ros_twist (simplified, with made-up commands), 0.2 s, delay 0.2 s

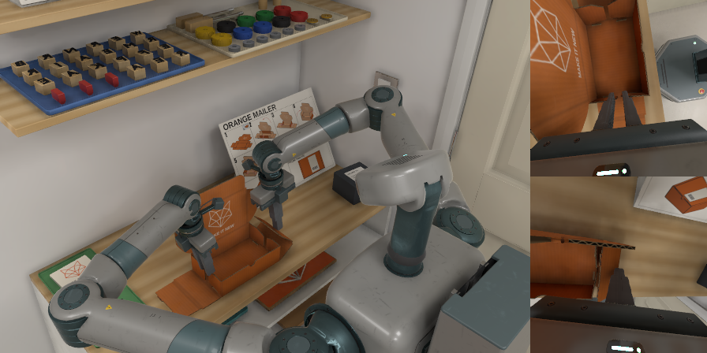R 561 -210 65, -1 -17 -99, -3 -99 17, 0. L 568 51 61, 1 -23 -97, -100 3 -1, 18. Base. Camera -249 641 1055, 59 -57 -57, -69 -72 2

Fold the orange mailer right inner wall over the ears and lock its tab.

right_twist: {linear: {x: 0.003, y: 0.130, z: -0.007}, angular: {x: -0.44, y: -0.01, z: 0.02}}
right_gripper: {position: 0.000}
left_twist: {linear: {x: -0.001, y: 0.002, z: 0.001}, angular: {x: 0.00, y: 0.00, z: 0.00}}
left_gripper: {position: 0.023}
cmd_vel: {linear: {x: 0.000, y: 0.000}, angular: {z: 0.00}}
